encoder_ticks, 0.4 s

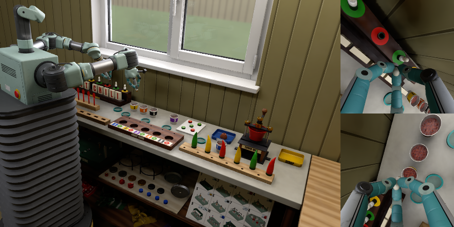R joints 100 17 -107 76 -121 81 42, 667 -83 177, 38 -2 -92, -92 4 -39, 5, tips 0 -11 146, 8 4 146, -10 5 146. L joints 97 35 -102 92 -133 77 40, 657 184 175, 50 -3 -87, 87 -3 50, 5, tips 0 9 146, 13 -7 146, -7 -5 145. Torso joints 385. Base. Camera -574 -1338 809, 72 55 -42, 63 -77 7
3187,2238,835,2913,667,2970,2525,5,0,-11,146,8,4,146,-10,5,146,3148,2445,891,3097,535,2926,2503,5,0,9,146,13,-7,146,-7,-5,145,385,0,0,2048

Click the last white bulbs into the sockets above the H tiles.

3187,2241,835,2916,666,2969,2525,19,0,10,133,-20,-9,123,17,-10,124,3149,2442,891,3098,533,2928,2505,3,2,-5,138,-11,7,130,11,3,133,385,-9,103,2108
